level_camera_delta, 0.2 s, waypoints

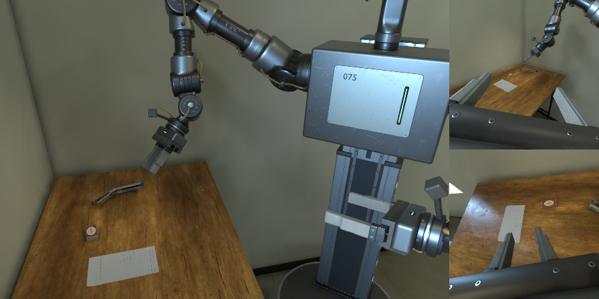R -212 484 875, -53 69 -49, -56 14 81, 36. L 218 370 518, -79 7 61, 61 20 77, 110. Camera 698, 0 44 90, 100 0 0

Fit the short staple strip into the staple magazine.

R526535536509508485500 L500500500
